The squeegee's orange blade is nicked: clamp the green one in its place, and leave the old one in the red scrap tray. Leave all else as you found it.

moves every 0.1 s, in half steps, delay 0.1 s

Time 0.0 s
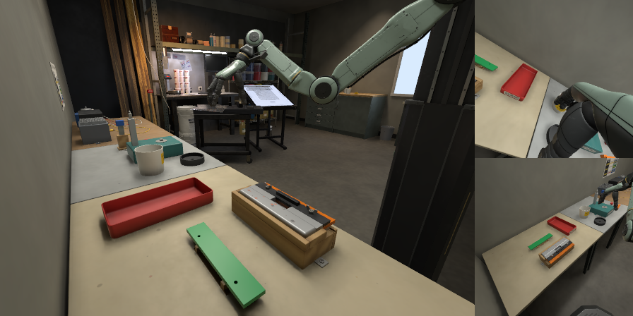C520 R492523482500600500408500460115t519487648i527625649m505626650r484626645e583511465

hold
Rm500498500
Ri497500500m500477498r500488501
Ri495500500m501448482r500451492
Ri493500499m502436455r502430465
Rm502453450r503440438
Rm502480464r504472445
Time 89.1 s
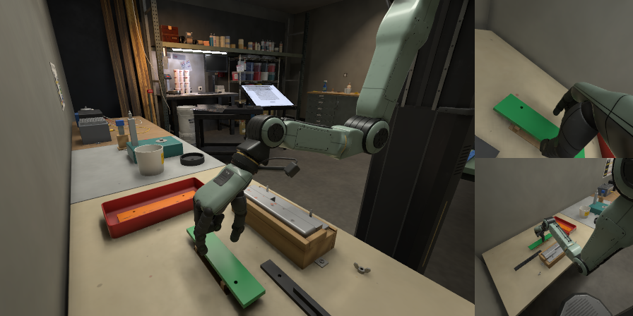C520 R491584346494600496418493443037t519518649i519595650m508552589r487548580e593539406

R498510501
R498520501
R500526500
R500528500
R500526500
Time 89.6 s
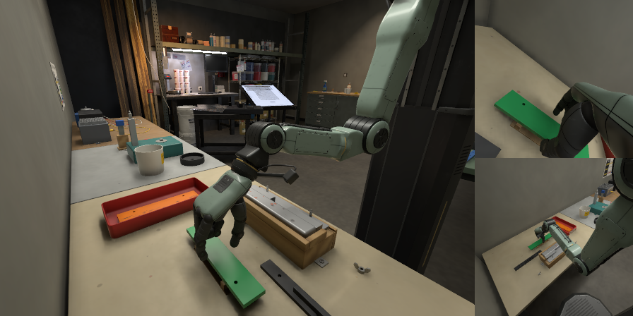C520 R490589346495600496418493443037t519518649i519595650m508552589r487548580e593539406

R500518500
R500510500
hold
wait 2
Rt500503500i500496500
Rt500505500i500495500
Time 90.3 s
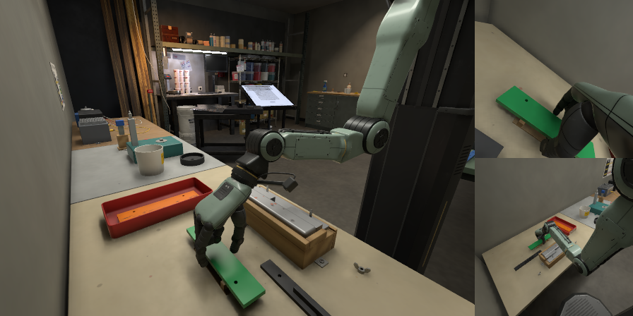C520 R490592346495600496418493443037t519518649i519595650m508552589r487548580e593539406

Ri500495500
Rt500504500i500495500
Rt500504500i500495500
Rt500499500i501500500
R500500500500498500500t500506499i501494499m500500499r500500499
Rt501513498i502486498m500500496r500500496
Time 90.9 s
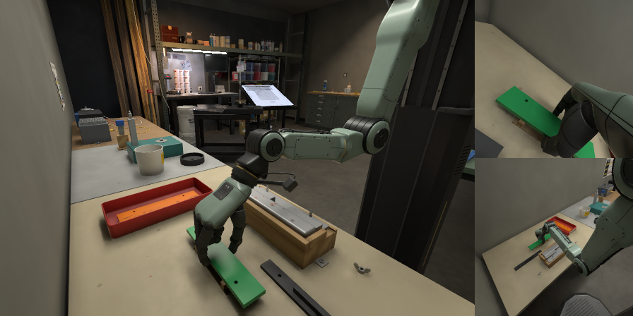C520 R490591346494600496418493443030t519522649i519590650m508552589r487548580e593539406

Rt501519496i502481496
Rm500500496r500500496
Rt501520496i502481496m500500496r500500497
Rm500500496r500500497
R500494500t502519496m500500496r500501497
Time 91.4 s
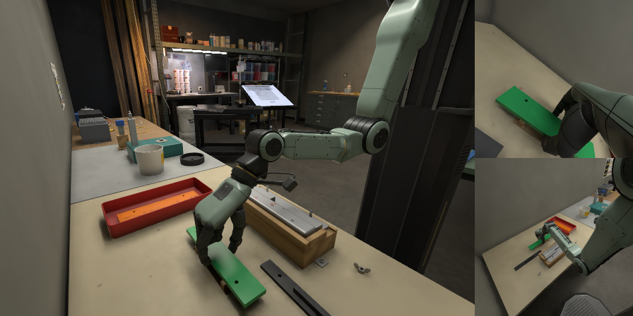C520 R490592346495600496419493442027t519524648i519588650m508553583r487548574e593539406

R500484500m500500496r500501497
R498466501
R498444501m500500497r500501497
R493426506
R485422514m500501498r500501497
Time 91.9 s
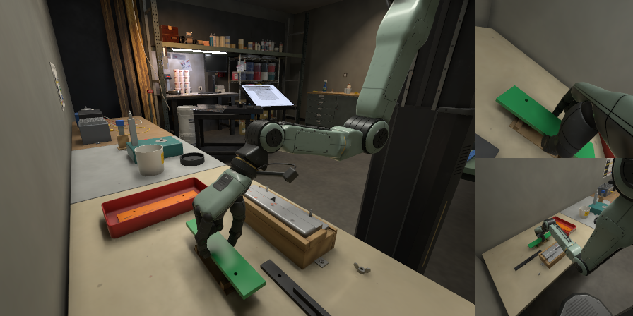C520 R490580347494600496419493442027t520524648i519588650m508553577r486550569e592539406

R470434529
R454456544
R452478546
R464490535
R480496520
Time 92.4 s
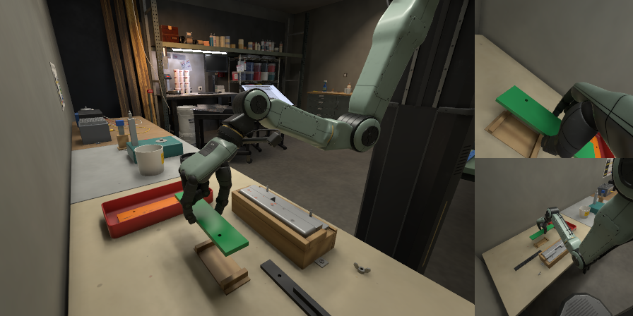C520 R480570356495600496419493442028t520524648i519588650m508554576r486551567e584537406

R491496506500502500500
hold
hold
hold
B497500500
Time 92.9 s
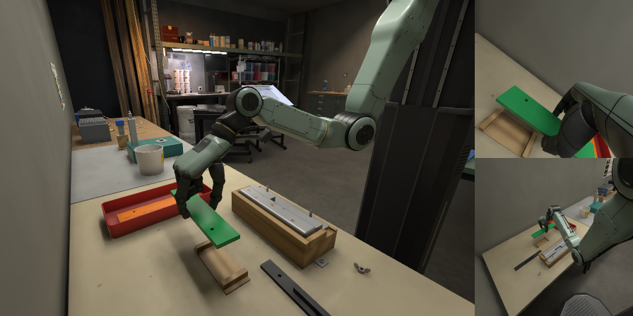C520 R479570357495600496418493443028t520524648i519588650m508554576r486551567e583536406

B489500500
B477500500
B466500500
B457500499
B450500499
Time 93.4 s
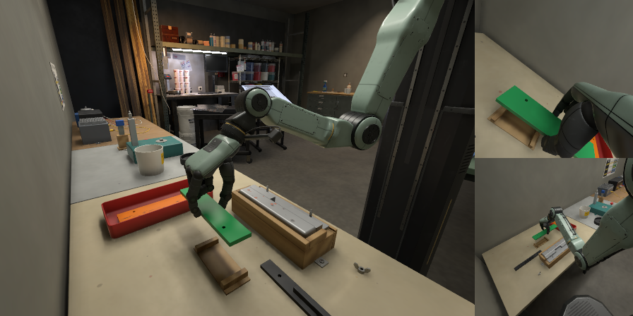C520 R489570362495600496418494443028t520524648i519588650m508554576r486551567e596536412

B446500499
B445500499
B447500499
B451500499
R500500500 B458500500
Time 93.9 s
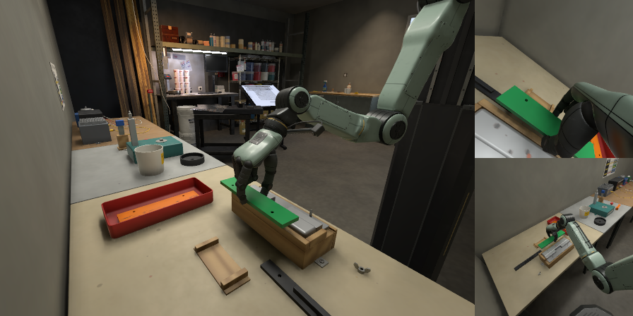C520 R516570374495600496418493443028t520524648i519588650m508554576r486551567e622536424

B467500500
B479500500
B491500500
hold
hold
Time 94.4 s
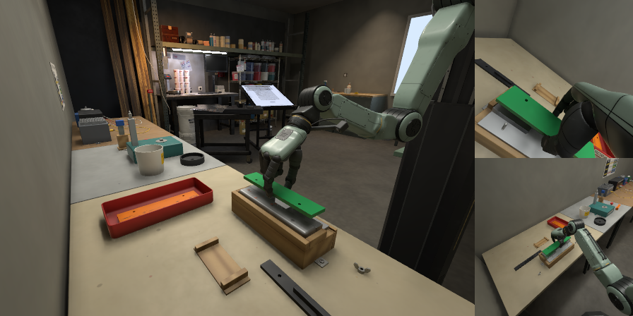C520 R527570379495600496418493443028t520524648i519588650m508554576r486551567e632536428

hold
hold
hold
hold
hold
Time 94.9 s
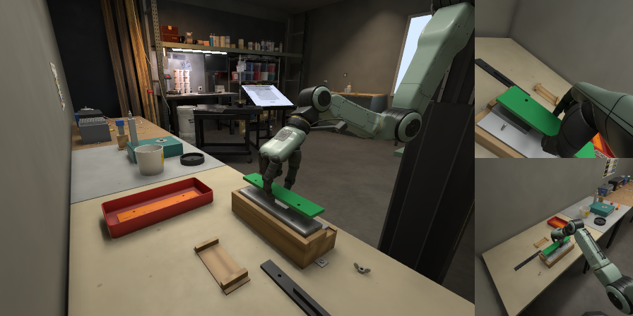C520 R527570379495600496418493443028t520524648i519588650m508554576r486551567e632536428

R507502504
R517506510
R527510517502498499500
R535512522
R532512518
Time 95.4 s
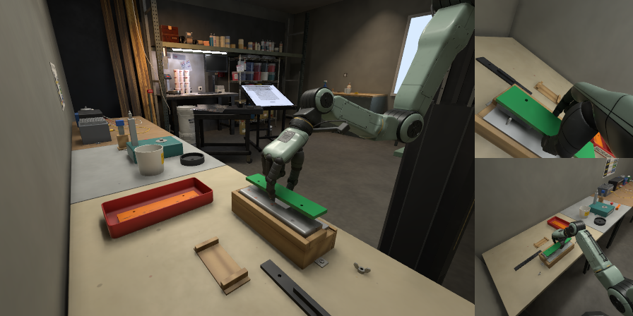C520 R531571382495600497418494442028t520524648i519588650m508554576r486551567e637538430

R523510515499498498500
R518506512
R513504509
R507504504502500499500
hold
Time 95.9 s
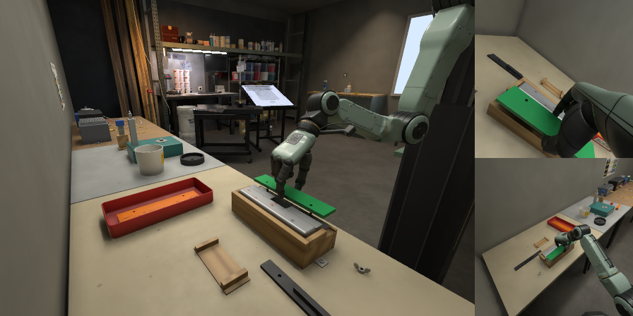C520 R537574385496600497419494442028t520524648i519588650m508554576r486551567e642539431

R500498500
hold
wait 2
R500502500
R501504502
R501506502t500519496i503481496m500501499r500501500
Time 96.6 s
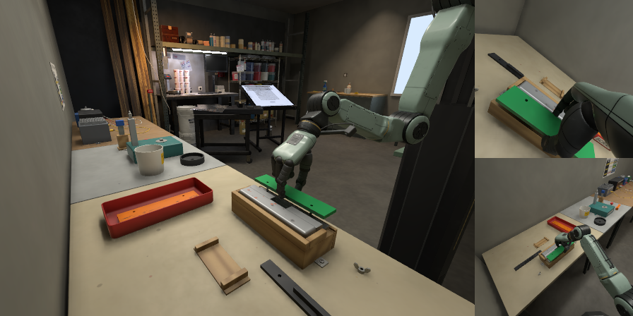C520 R537574386496600497419495442028t520524648i519588650m508554576r486551567e642539431

R501510502
R502510499
R502510499
R500510500
R501510502
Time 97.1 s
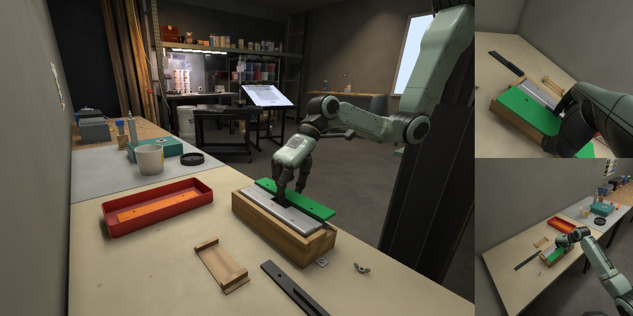C520 R537577386496600497419495442028t519524648i520588650m508555575r486551567e642539431

R501510502
R500510500
R500510500
R500508500501500502500
R500506500
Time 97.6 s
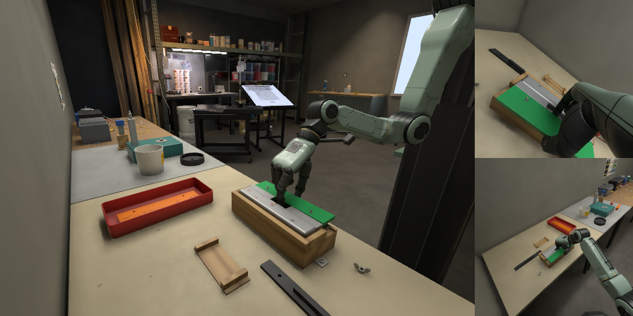C520 R537580386495600497419495442028t519524648i520588650m508555575r486551567e643540432

hold
hold
R500504500t500510499i501490499
Rt501500500i500499500
Rt500499500i500501500
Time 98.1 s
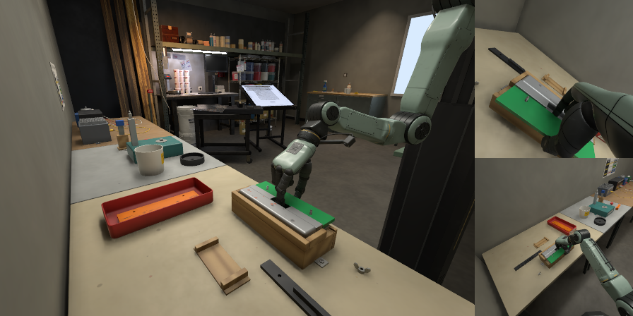C520 R537580386495600497419494442030t520523649i519588650m508555575r486551567e644540432

Ri500501500
Rt499500500i500501500
R500502500i500502500
R500494500t500499500
R500484500i500502500
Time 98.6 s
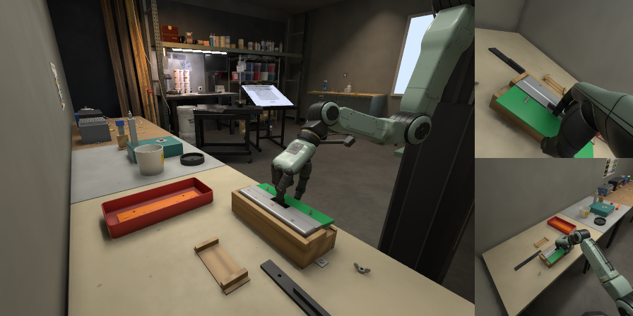C520 R537580386495600497419494442032t519521649i519590650m508555575r486551567e643540432

R500474500
R500468500m500499504r500499503
R500468500m500498508r500497507
R500474500m500498509r500497508
R500484500m500499509r500498507
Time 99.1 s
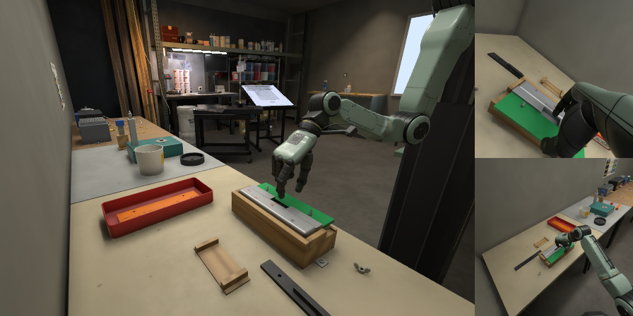C520 R537572386495600497419494442032t519521649i519591650m508552583r487549574e642539431

Rr500500505
Rm500500504r500500504
hold
Ri500501500
Rt500497501i501506502m499500506
Rt500486502i504514503m498506527
